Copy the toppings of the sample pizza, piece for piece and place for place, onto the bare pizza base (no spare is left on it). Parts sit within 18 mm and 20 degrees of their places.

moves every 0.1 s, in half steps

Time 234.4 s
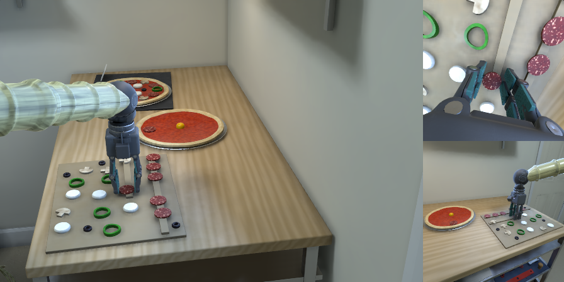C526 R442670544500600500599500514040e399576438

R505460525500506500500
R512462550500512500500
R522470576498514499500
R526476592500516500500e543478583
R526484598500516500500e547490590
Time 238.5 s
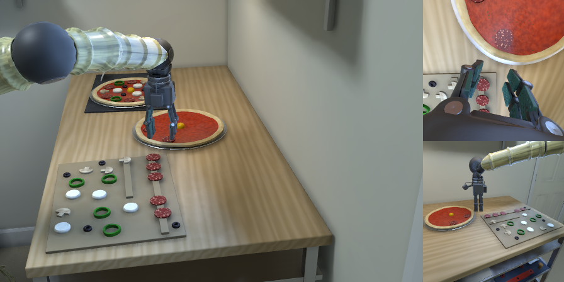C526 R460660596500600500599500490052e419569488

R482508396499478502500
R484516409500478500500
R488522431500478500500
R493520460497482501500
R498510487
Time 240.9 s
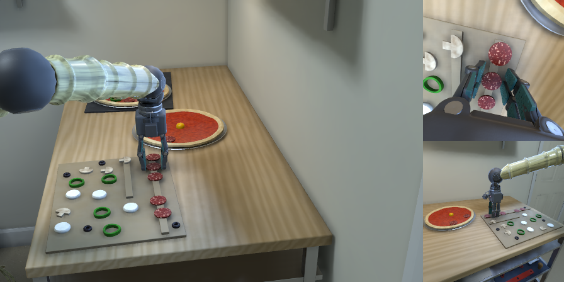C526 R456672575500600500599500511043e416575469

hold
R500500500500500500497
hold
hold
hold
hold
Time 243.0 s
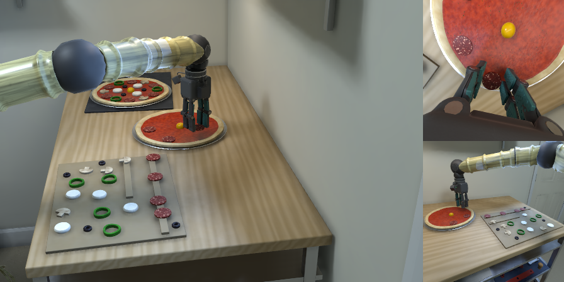C526 R485665625499600499577501564040e427586522

hold
R500500500
hold
R500502500
R500516500
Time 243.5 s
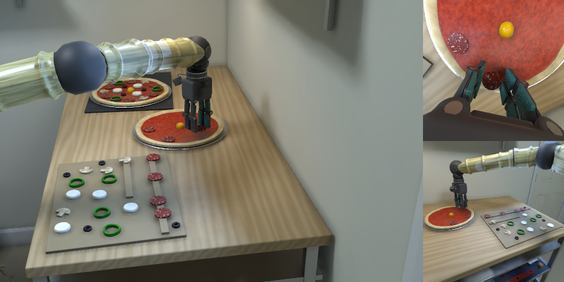C526 R486666625500600500575500566040e427587523

R500530500
R500530500
R500520500
R500510500
hold
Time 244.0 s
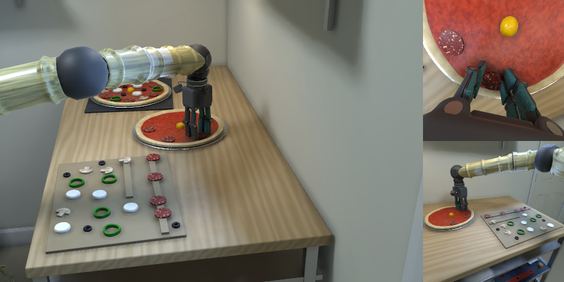C526 R486672625500600500575500566040e428590523

hold
hold
R498500499500500500512
hold
hold
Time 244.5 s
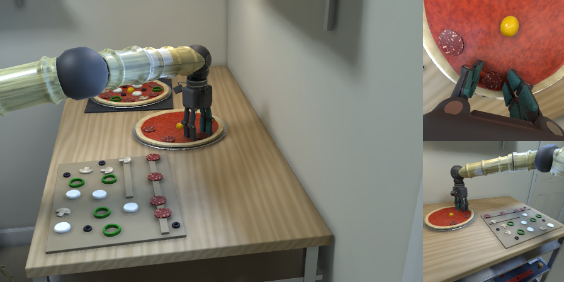C526 R486672625500600500575500566052e428590523

hold
R499496502
R499482502
R499468497500502500500
R495460475500506500500
R490462453500508500500
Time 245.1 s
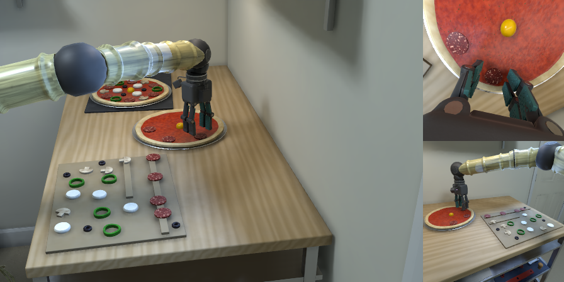C526 R486666623500600500577500564052e427587521

R485468426502510501500
R480476408501512503500
R478480401499512502500
R478486401500512500500
R480490402500512500500
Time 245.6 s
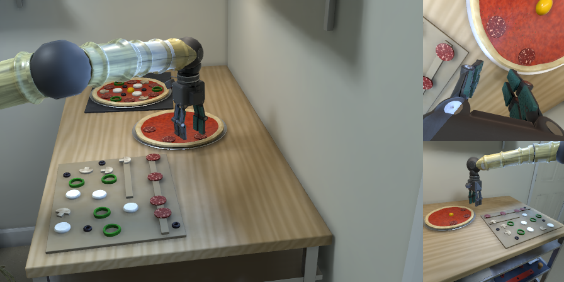C526 R480660599501600501583499556052e424579495

R479494399499510502500
R479494399497510501500
R479496399497512501500
R479498399499512502500
R479500399499512502500
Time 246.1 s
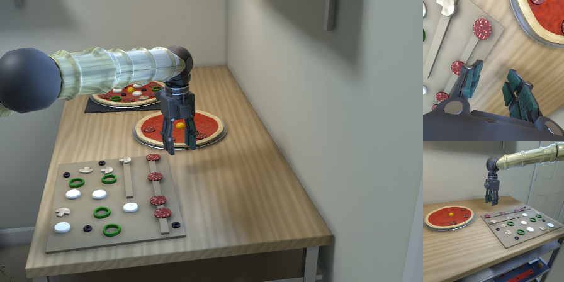C526 R475658571501600501589499546052e416576469

R479502399499512502500
R479504399499510502500
R478506401497510501500e459512416
R480508402497512501500
R480512402499512502500
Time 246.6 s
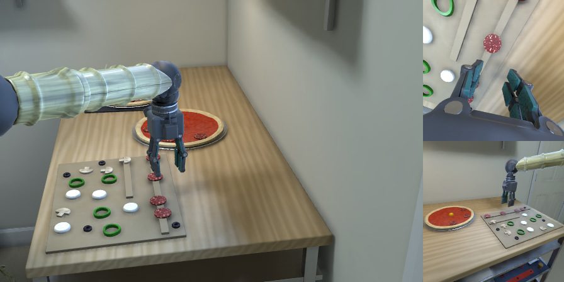C526 R469660544500600500593500536052e405578445

R479516406500510500500
R483518426498510499500
R489520448497512501500
R495514475
hold
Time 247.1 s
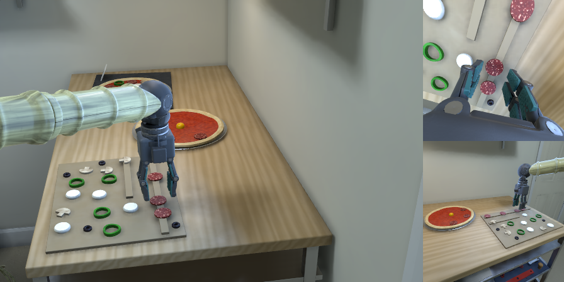C526 R465665526500600500596500528052e396581431

hold
R499498502500500500500
R499502502
R499518502
R499532502
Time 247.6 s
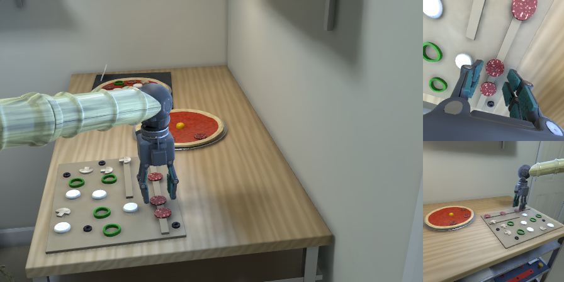C526 R465667526500600500596500528052e396582431

R500532500
R500522500
R500510500
R499502502
hold
hold
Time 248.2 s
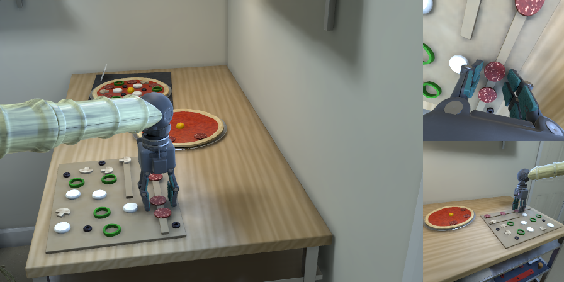C526 R465672526500600500596500528052e397584431

hold
hold
hold
R499498502
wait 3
R499500502500500500491
hold
hold
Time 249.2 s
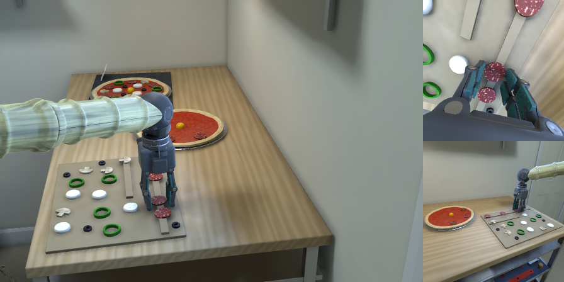C526 R465672526500600500596500528043e397584432

R498498499
hold
hold
hold
R499500502500500500497
hold
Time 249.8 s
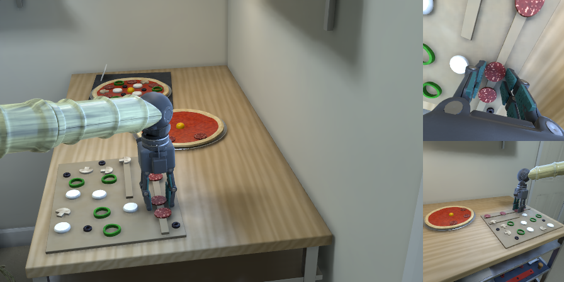C526 R465671526500600500596500528041e397584431

hold
hold
hold
hold
R500482500
R501466504500502500500
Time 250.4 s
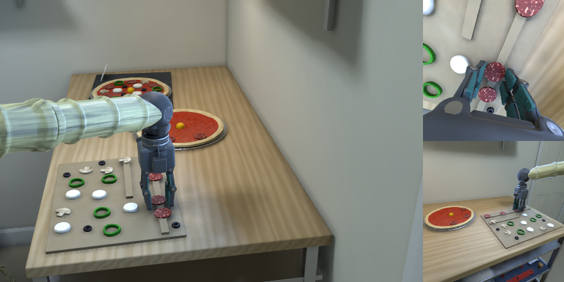C526 R465670526500600500596500528040e397583431

R506462529500516500500
R511468558500530500500e528482544
R519474586498536499500e542480566
R523480601498536499500
R523484608500536500500
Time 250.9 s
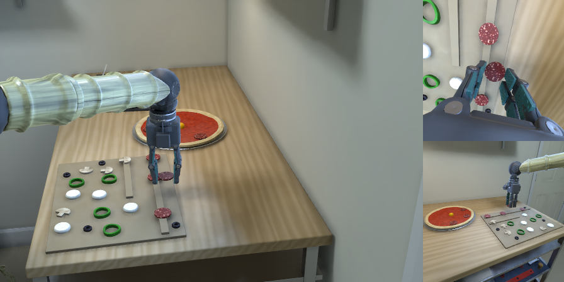C526 R469662543500600500600500502040e405577445

R522488610500538500500
R525490608501538498500
R524492610501536498500
R523494608501536498500
R523496608501536498500
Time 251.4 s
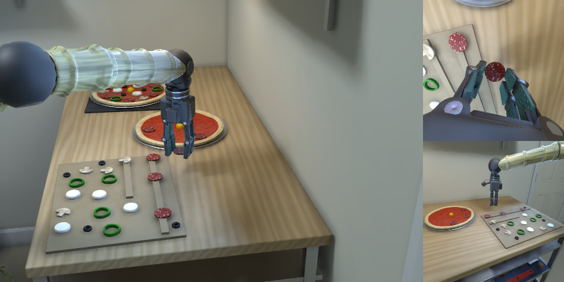C526 R476660573500600499594500466040e417572473

R523498608501536498500
R525500608502536501500
R525500608503536499500
R523500608501536498500
R523502608501536498500
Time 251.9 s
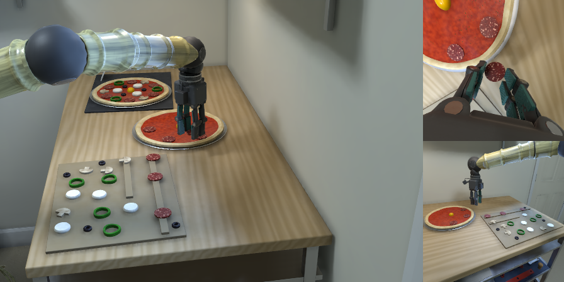C526 R483659603499600500577500436040e423573503

R525506608501538498500
R526508606501538498500
R524508606501536498500
R526512606501536498500
R524516604501536498500
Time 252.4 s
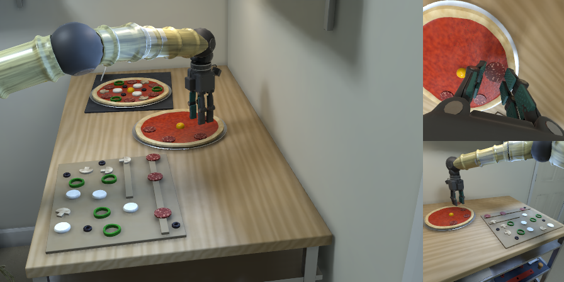C526 R490661633499600500549500413040e424580536

R519522581501536498500
R514520557501534498500
R509510526501520498500
R503502505501506498500
R501500496
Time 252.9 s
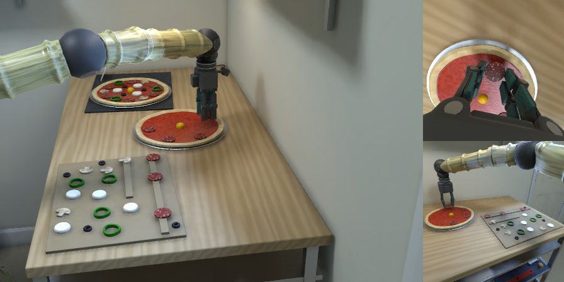C526 R493665647500600500528500404040e421587552

R501500498
hold
R500504500500502500500
R501518498500504500500
R501530498500506500500
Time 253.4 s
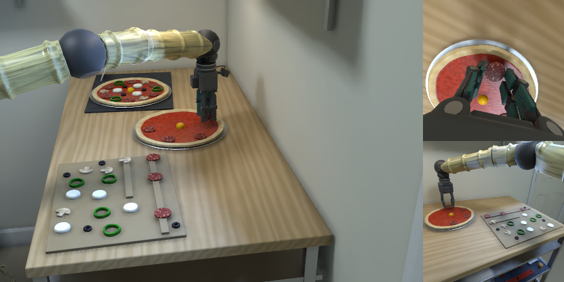C526 R493667647500600500526500404040e421588552

R500530500
R500520500
R500508500
hold
hold
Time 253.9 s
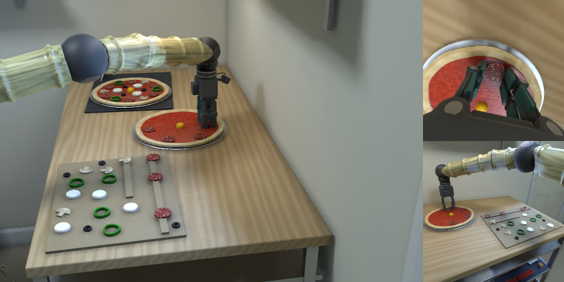C526 R493672646500600500525500403040e422590552

R500500500500500500511
hold
hold
hold
hold
R498488499
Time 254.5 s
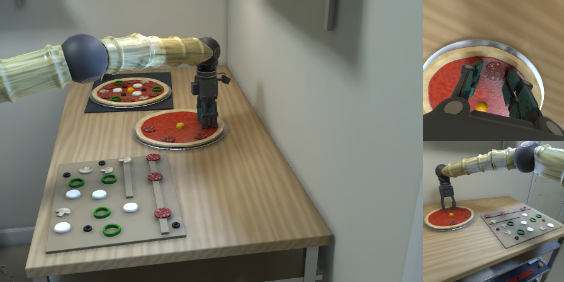C526 R493672646500600500525500403051e422591552

R498472499
R493462487500492500500
R487462467500478500500
R480466442500468500500
R472472422500464500500
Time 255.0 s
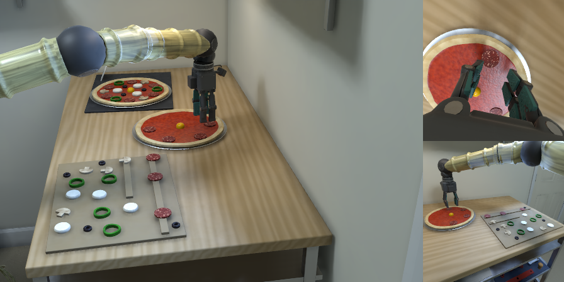C526 R491664641500600500535500406051e423583542

R467478412500464500500
R467482410499466502500
R468488408499466502500
R466492406499464502500
R465494405499464502500
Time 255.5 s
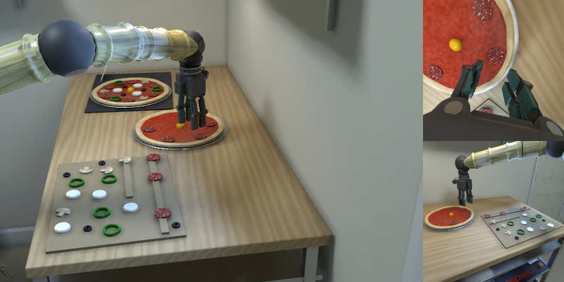C526 R481659615501600500567500426051e424573512

R466494408499466502500
R467498410499466502500
R468500408499464502500
R466502408499466502500
R466504406497466501500
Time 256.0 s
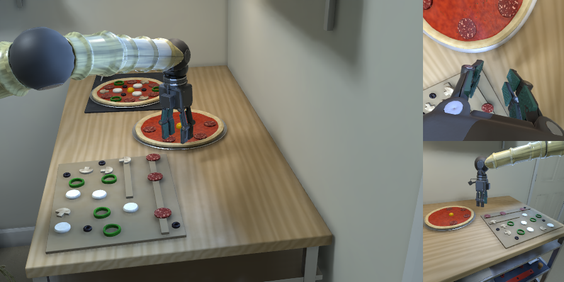C526 R472658589501600501588500452051e419571485

R466506406497464501500
R466508408499464502500
R466510408499466502500
R468514408499466502500
R471520424499466502500
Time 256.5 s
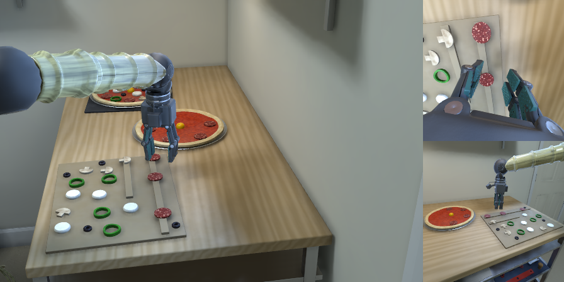C526 R462661563500600501599500484051e411573459

R479522445497466501500
R489518469498474499500
R495508488
R499500497
hold
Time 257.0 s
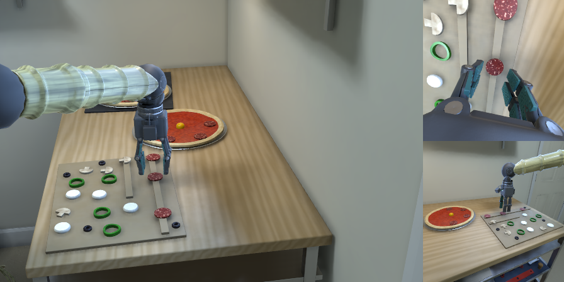C526 R459664555500600500600500502051e408575451

hold
R500512500
R500530500
R500534500
R499526502
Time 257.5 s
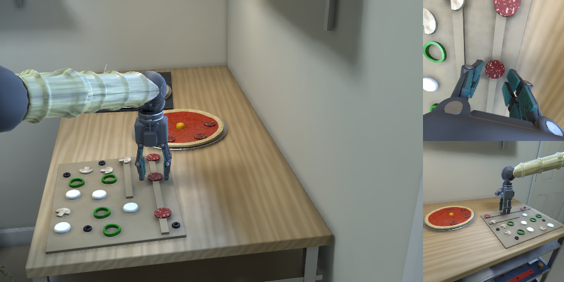C526 R459669555500600500600500502051e409577452

R499514502
R499506502
hold
hold
R500498500500500500492
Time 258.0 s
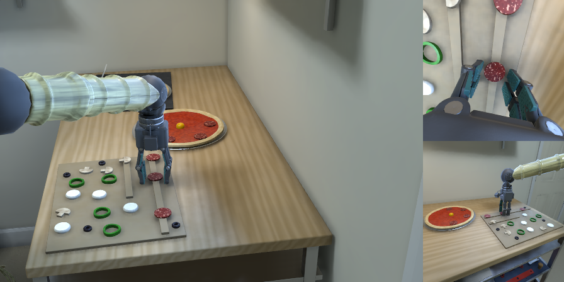C526 R459672555500600500600500502051e409578452

hold
hold
hold
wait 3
R498500499500500500497
hold
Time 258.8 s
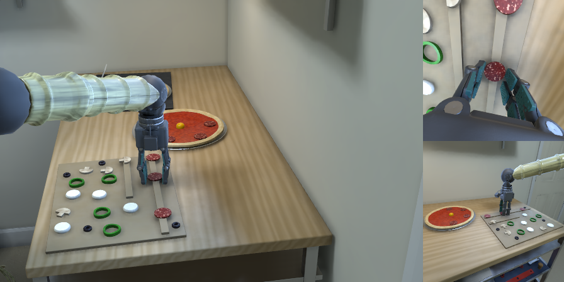C526 R459671555500600500600500502041e409578452

R499500502500500500497
hold
hold
hold
hold
R500482500
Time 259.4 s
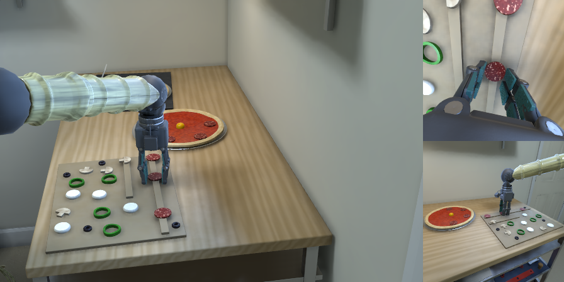C526 R459671555500600500600500502040e409578452

R501466504
R504462528500504500500
R507466557500508500500
R514472582500508500500
R515478599500508500500
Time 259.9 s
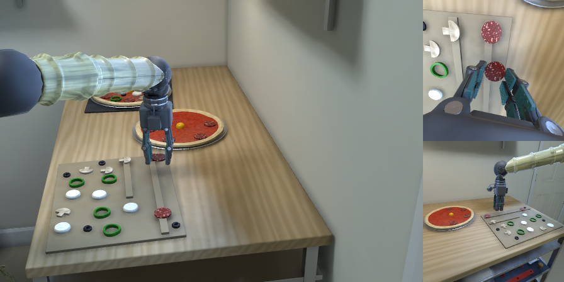C526 R462662569500600500600500496040e412573461

R517484608500508500500
R519488608500510500500
R519492608500510500500
R517494608500508500500
R517496608501508498500
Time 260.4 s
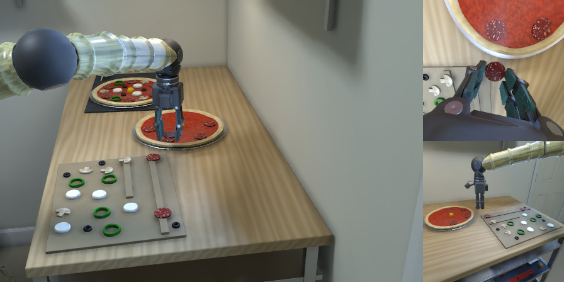C526 R467660599499600499599501488040e421572490

R517496608501510498500
R517500608501510498500
R519502608501508498500
R519502608503508499500
R517504606503508499500
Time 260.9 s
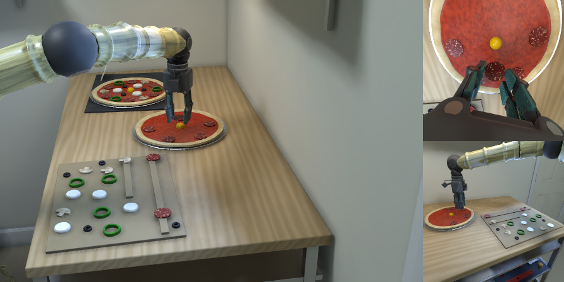C526 R472660629499600500598501479040e424575519

R517508606501508498500
R519508607501510498500
R517512606501510498500
R517516602501508498500
R514522582501508498500
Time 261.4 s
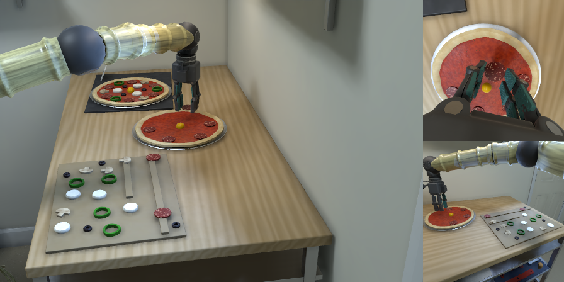C526 R476663658499600499596501471040e421585551

R511522558501508496500
R506514527501506496500
hold
hold
hold
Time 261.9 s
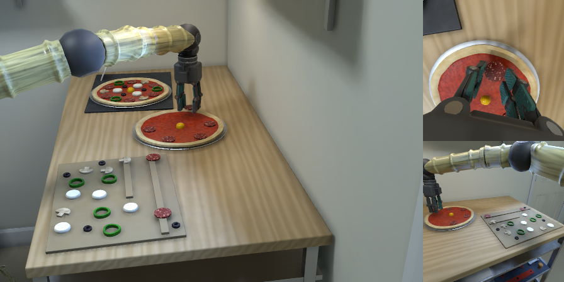C526 R478665663500600500595500468040e419589560

hold
hold
hold
R503500499
hold
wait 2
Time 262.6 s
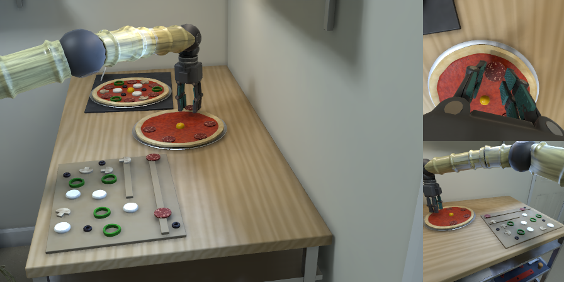C526 R478666663500600500595500468040e419589560

R498516499
R498530499
R500532500
R500522500
R498510499
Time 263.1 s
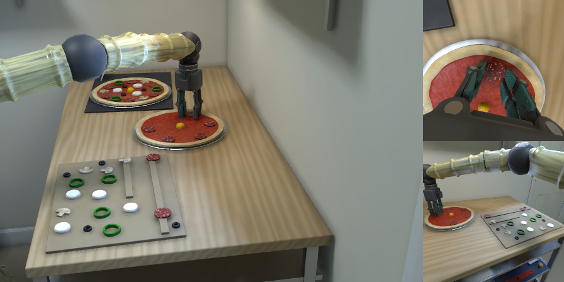C526 R478672663500600500595500468040e420593560

hold
hold
hold
R500500500500500500511
hold
hold
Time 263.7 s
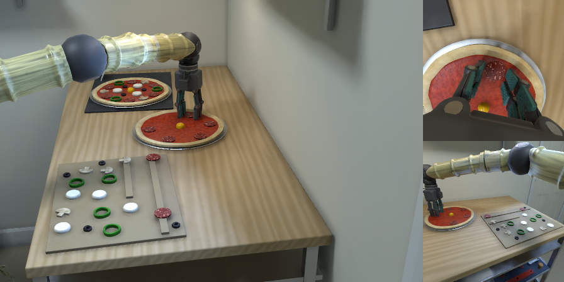C526 R478672663500600500595500468051e420593560

hold
R500490500
R500474500
R495462488500496500500
R488458465500490500500
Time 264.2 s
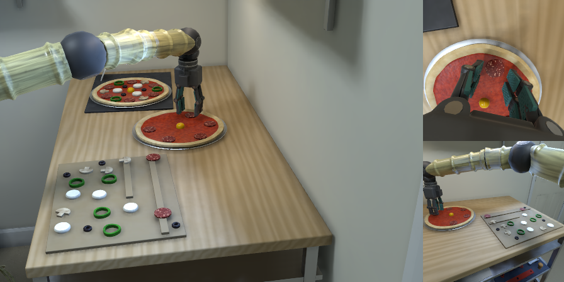C526 R478667662501600500595499469051e420590558

R482462438499484502500
R479468414499482502500
R475476400499484502500
R471482397502484501500
R469488396500482500500
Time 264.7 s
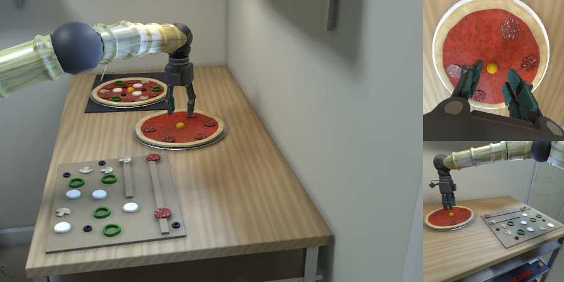C526 R471659639501600501599499484051e424578531

R470494394499482502500
R472498395499484504500
R472500395499484502500
R472502395497482501500
R469504396497482501500
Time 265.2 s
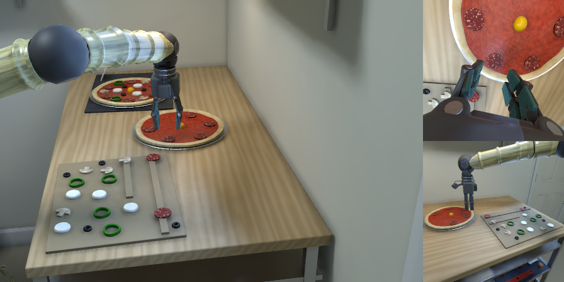C526 R463659610501600500600499500051e423573500

R471510397499484502500
R471516397499484502500
R476520409499484502500
R481524433499482502500
R489520461497486501500
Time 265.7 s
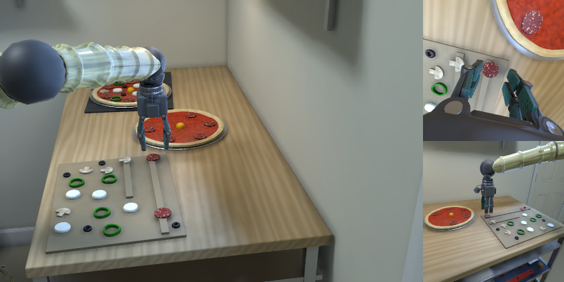C526 R456663585500600501599499517051e418574475

R497510484
R499502497
hold
hold
R500518500
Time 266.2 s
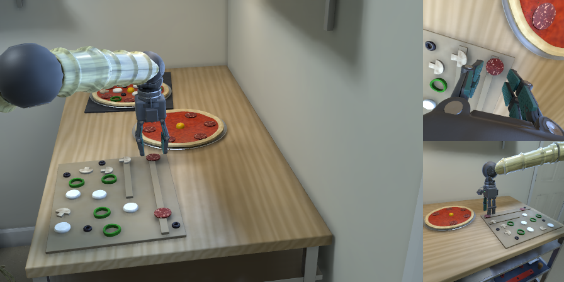C526 R455664583500600500598500519051e418574474

R500536500
R500534500
R499522502
R499510502
hold
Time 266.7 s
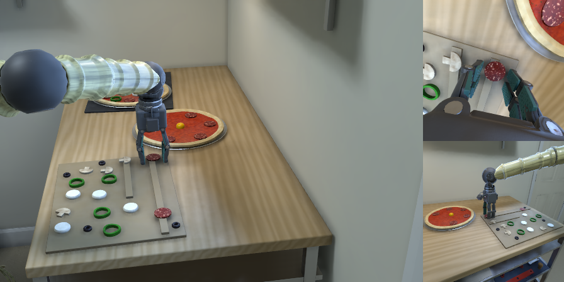C526 R455672583500600500598500519051e419578475

hold
hold
R500498500500500500492
hold
hold
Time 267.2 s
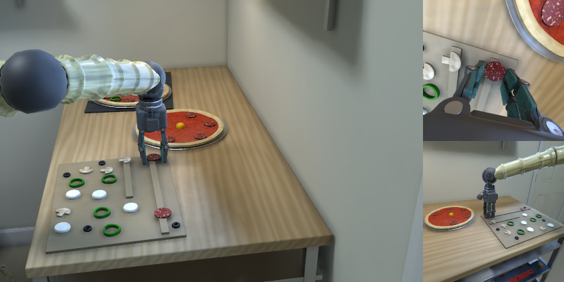C526 R455671583500600500598500519043e419578475

hold
hold
hold
hold
R500500500500500500497
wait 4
